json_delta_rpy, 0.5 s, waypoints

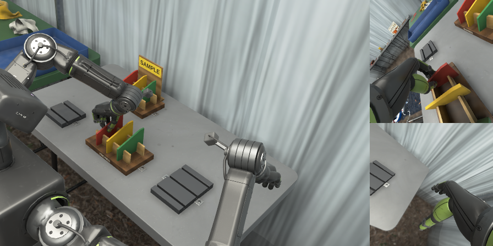R 415 -444 244, 0 -1 -100, 100 -1 0, 96, tips 15 -12 123, 21 106 124, 4 106 125, -13 107 122, -28 104 102. L 463 148 80, -7 7 -100, -4 -100 -7, 0, tips 16 -38 124, 29 -53 125, 8 -53 124, -10 -43 56, -22 -42 50. Base. Camera -253 -701 945, 65 47 -60, 64 -76 11

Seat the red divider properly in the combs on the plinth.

{"right": {"position": {"x": 1.0, "y": 0.0, "z": -0.4}, "rotation": {"roll": 0.1, "pitch": 0.2, "yaw": 0.5}}, "left": {"position": {"x": 1.1, "y": 1.3, "z": -1.8}, "rotation": {"roll": 0.0, "pitch": 0.2, "yaw": -0.3}, "thumb": {"thumb_x": 2.7, "thumb_y": -29.2, "thumb_z": -14.1}, "index": {"index_x": -9.5, "index_y": 16.8, "index_z": -7.9}, "middle": {"middle_x": -3.0, "middle_y": 12.2, "middle_z": -6.6}, "ring": {"ring_x": -0.1, "ring_y": -0.2, "ring_z": -0.1}, "little": {"little_x": 0.7, "little_y": 0.9, "little_z": 0.6}}, "base": {"forward": 0.2, "left": 0.0, "turn_left": 0.0}}
